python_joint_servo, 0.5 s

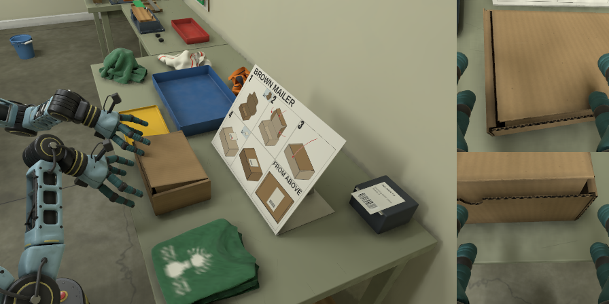R joints 42 26 -59 128 9 -102 154, 483 -63 936, 73 0 -68, 0 -100 0, 103, tips 19 -60 131, 19 60 131, -19 61 131, -19 -60 131. L joints 30 27 -39 124 11 -79 138, 550 81 964, 81 -21 -55, -14 -98 16, 104, tips 19 60 131, 19 -60 131, -19 -61 131, -19 60 131. Torso joints 654. Base. Camera 463 -745 1579, 31 70 -64, 92 -39 2
right.servo_j([0.730, 0.452, -1.026, 2.226, 0.150, -1.785, 2.687])
right.gripper.move(0.103)
right.move_thumb(0.019, -0.060, 0.131)
right.move_index(0.019, 0.060, 0.131)
right.move_middle(-0.019, 0.061, 0.131)
right.move_ring(-0.019, -0.060, 0.131)
left.servo_j([0.523, 0.464, -0.681, 2.162, 0.184, -1.373, 2.406])
left.gripper.move(0.104)
left.move_thumb(0.019, 0.060, 0.131)
left.move_index(0.019, -0.060, 0.131)
left.move_middle(-0.019, -0.061, 0.131)
left.move_ring(-0.019, 0.060, 0.131)
torso.move(0.654)
base.move(0.000, 0.000, 0.000)

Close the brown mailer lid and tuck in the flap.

right.servo_j([0.698, 0.715, -0.771, 2.416, 0.397, -1.778, 2.604])
right.gripper.move(0.104)
right.move_middle(-0.019, 0.060, 0.131)
left.servo_j([0.584, 0.457, -0.815, 2.138, 0.058, -1.455, 2.308])
left.move_middle(-0.019, -0.061, 0.130)
